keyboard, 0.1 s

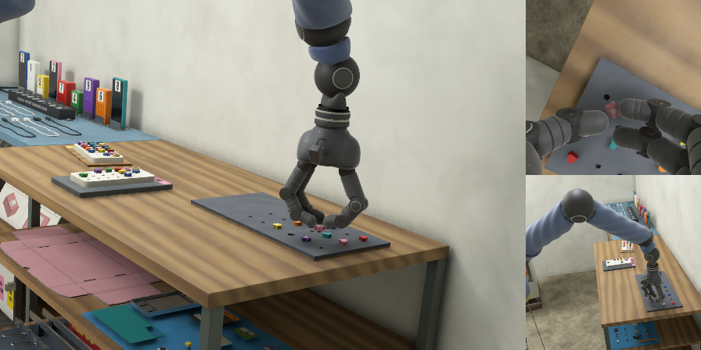R 137 381 1321, 0 100 0, -90 0 44, 6, tips 0 -17 159, 15 14 160, -15 10 159. Base. Camera 429, 2 22 97, 100 -9 0

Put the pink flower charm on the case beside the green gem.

> a15 r4 w12 q1 x2
